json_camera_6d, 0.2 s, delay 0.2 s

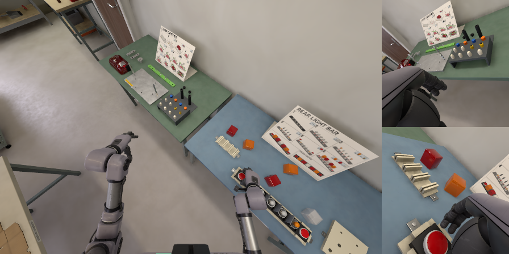R 320 308 778, 0 41 91, 42 -83 37, 51, tips 15 14 124, 23 80 125, 5 80 126, -11 40 65, -27 38 59. L -309 105 677, 0 41 91, 0 91 -41, 96, tips 15 12 123, 26 -105 124, 5 -106 125, -16 -106 122, -40 -102 103. Base. Head 0 66. Camera 892, 0 -41 -91
{"right": {"position": [0.320, 0.308, 0.778], "rotation": [-0.907, -0.383, 0.173, 0.420, -0.829, 0.369], "gripper": 0.051, "thumb": [0.015, 0.014, 0.124], "index": [0.023, 0.080, 0.125], "middle": [0.005, 0.080, 0.126], "ring": [-0.011, 0.040, 0.065], "little": [-0.027, 0.038, 0.059]}, "left": {"position": [-0.309, 0.105, 0.677], "rotation": [1.000, 0.000, -0.001, -0.001, 0.912, -0.409], "gripper": 0.096, "thumb": [0.015, 0.012, 0.123], "index": [0.026, -0.105, 0.124], "middle": [0.005, -0.106, 0.125], "ring": [-0.016, -0.106, 0.122], "little": [-0.040, -0.102, 0.103]}, "base": [0.000, 0.000, 0.000], "head": [0.001, 1.149]}

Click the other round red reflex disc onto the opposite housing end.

{"right": {"position": [0.310, 0.331, 0.774], "rotation": [-0.907, -0.384, 0.172, 0.421, -0.828, 0.370], "gripper": 0.051, "thumb": [0.015, 0.013, 0.124], "index": [0.023, 0.079, 0.125], "middle": [0.005, 0.079, 0.125], "ring": [-0.012, 0.040, 0.065], "little": [-0.027, 0.038, 0.059]}, "left": {"position": [-0.310, 0.106, 0.677], "rotation": [1.000, 0.000, 0.000, 0.000, 0.912, -0.410], "gripper": 0.096, "thumb": [0.015, 0.012, 0.123], "index": [0.026, -0.105, 0.124], "middle": [0.005, -0.106, 0.125], "ring": [-0.016, -0.106, 0.122], "little": [-0.040, -0.102, 0.103]}, "base": [0.000, 0.000, 0.000], "head": [0.001, 1.149]}
